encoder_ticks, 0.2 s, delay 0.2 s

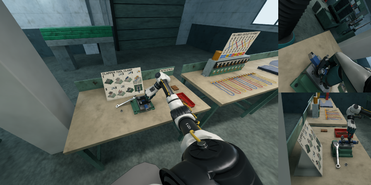R joints 36 39 67 72 -100 -97, 510 -431 995, 25 -1 -97, 5 100 0, 6, tips 15 31 124, 16 60 125, 7 45 63, -10 43 56, -22 42 51. Torso joints 456. Base. Camera 64 -51 1568, 64 -41 -65, -53 -85 0
2463,2492,2813,2866,915,944,6,15,31,124,16,60,125,7,45,63,-10,43,56,-22,42,51,456,0,0,2048

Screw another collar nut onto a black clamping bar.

2269,2536,3077,2752,1181,1488,0,16,45,119,17,48,121,7,45,63,-11,42,56,-21,41,51,456,0,0,2048
